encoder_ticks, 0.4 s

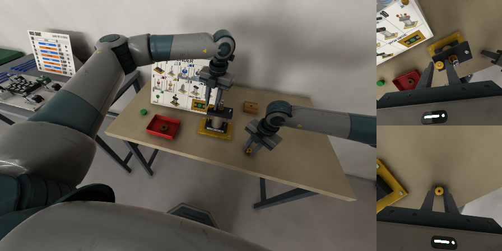R joints 83 43 -99 121 -102 81 -61, 500 -189 16, 0 0 -100, -64 -77 0, 25. L joints 93 20 -87 96 -87 93 -122, 603 37 167, 0 0 -100, -30 -96 0, 35. Torso joints 727. Base. Head 16 51. Camera 130 20 586, 60 17 -78, 27 -96 0
2995,2538,917,3426,889,2966,1357,25,3107,2277,1054,3135,1060,3107,664,35,727,0,0,2048,2226,2629

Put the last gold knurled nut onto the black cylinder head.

2995,2537,917,3425,889,2966,1357,0,3129,2323,1071,3159,1084,3131,645,36,727,0,0,2048,2225,2629
